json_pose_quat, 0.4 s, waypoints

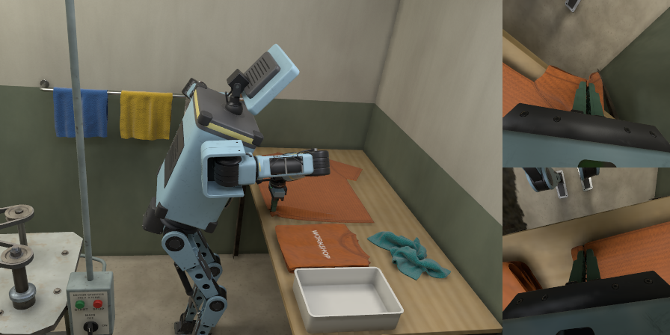R 313 52 833, -1 1 -100, -2 100 1, 4. L 216 470 832, 1 -2 -100, -51 86 -2, 4. Base. Camera -177 -1659 1981, 18 86 -47, 98 -15 11
{"right": {"position": [0.313, 0.052, 0.833], "rotation": [0.005, 0.009, -1.000, -0.005], "gripper": 0.004}, "left": {"position": [0.216, 0.470, 0.832], "rotation": [0.000, -0.264, 0.964, -0.008], "gripper": 0.004}, "base": [0.000, 0.000, 0.000]}

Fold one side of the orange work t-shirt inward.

{"right": {"position": [0.269, 0.052, 0.835], "rotation": [0.006, 0.009, -1.000, -0.004], "gripper": 0.002}, "left": {"position": [0.176, 0.470, 0.834], "gripper": 0.003}}
